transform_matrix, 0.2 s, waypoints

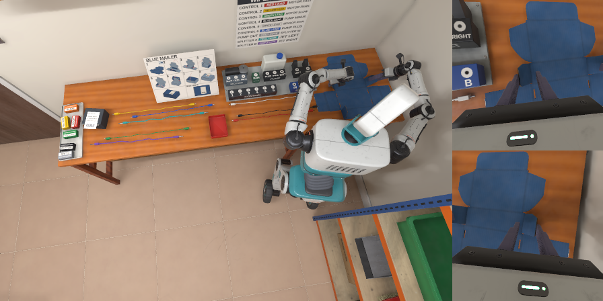R 672 -336 855, 28 28 -92, 26 -94 -21, 45. L 602 -72 857, 38 -11 -92, 26 -94 22, 46. Base. Camera -411 507 2217, 32 5 -95, 13 -99 0
right matrix: 0.924 0.257 0.283 0.672 0.175 -0.943 0.283 -0.336 0.339 -0.212 -0.917 0.855; gripper: 0.045
left matrix: 0.887 0.260 0.382 0.602 0.322 -0.941 -0.108 -0.072 0.331 0.219 -0.918 0.857; gripper: 0.046
base: 0.000 0.000 0.000

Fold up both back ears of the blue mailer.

right matrix: 0.930 0.255 0.264 0.671 0.160 -0.929 0.333 -0.328 0.330 -0.268 -0.905 0.864
left matrix: 0.884 0.247 0.397 0.604 0.334 -0.928 -0.165 -0.080 0.328 0.278 -0.903 0.865; gripper: 0.045
